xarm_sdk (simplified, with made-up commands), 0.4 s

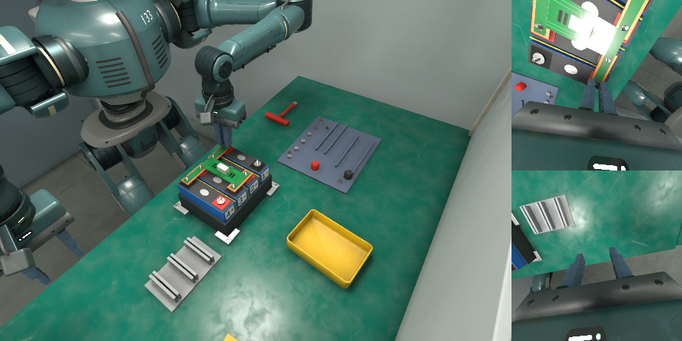R 400 -372 992, 0 0 -100, 8 -100 0, 46. L 346 50 928, -1 -1 -100, -96 -27 1, 9. Base. Camera 791 -312 1425, -47 49 -73, 76 65 -4
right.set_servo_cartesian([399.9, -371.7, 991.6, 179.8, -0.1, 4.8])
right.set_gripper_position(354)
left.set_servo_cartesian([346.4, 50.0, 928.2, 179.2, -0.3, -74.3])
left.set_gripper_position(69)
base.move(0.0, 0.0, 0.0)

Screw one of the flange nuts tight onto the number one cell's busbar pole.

right.set_servo_cartesian([400.1, -371.7, 991.5, 179.8, 0.0, 4.8])
left.set_servo_cartesian([346.7, 49.6, 927.2, 179.0, -0.2, -76.4])
left.set_gripper_position(2)
